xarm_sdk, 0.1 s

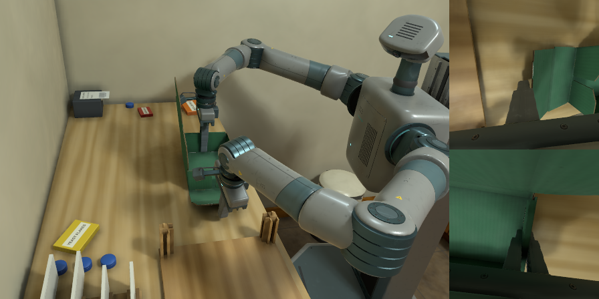R 624 -174 22, 0 0 -100, 13 -99 0, 9. L 574 205 36, 5 -34 -94, 28 -90 34, 0. Base. Camera 662 1002 711, -8 -86 -51, -100 6 7
right.set_servo_cartesian([623.8, -173.8, 21.8, 179.9, -0.2, 7.3])
right.set_gripper_position(58)
left.set_servo_cartesian([573.7, 204.6, 35.7, 160.1, 3.2, 16.5])
left.set_gripper_position(0)
base.move(0.0, 0.0, 0.0)

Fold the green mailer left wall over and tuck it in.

right.set_servo_cartesian([623.7, -173.9, 19.1, 179.9, 0.5, 7.3])
right.set_gripper_position(28)
left.set_servo_cartesian([577.5, 172.4, 72.4, 160.3, 3.1, 16.5])
left.set_gripper_position(2)
